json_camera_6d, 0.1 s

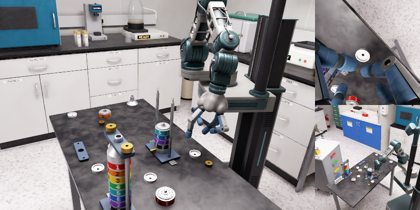R 176 102 957, -20 93 33, 50 38 -78, 47, tips 0 -33 128, -4 0 147, 0 33 127, -74 0 158. Base. Camera 573, 4 -91 -42
{"arm": {"position": [0.176, 0.102, 0.957], "rotation": [0.846, -0.009, 0.532, 0.495, 0.380, -0.781], "gripper": 0.047, "thumb": [0.000, -0.033, 0.128], "index": [-0.004, 0.000, 0.147], "middle": [0.000, 0.033, 0.127], "ring": [-0.074, 0.000, 0.158]}, "base": [0.000, 0.000, 0.000]}

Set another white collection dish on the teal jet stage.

{"arm": {"position": [0.175, 0.113, 0.962], "rotation": [0.847, -0.011, 0.532, 0.496, 0.380, -0.781], "gripper": 0.047, "thumb": [0.000, -0.033, 0.128], "index": [-0.003, 0.000, 0.147], "middle": [0.000, 0.033, 0.127], "ring": [-0.073, 0.000, 0.158]}, "base": [0.000, 0.000, 0.000]}
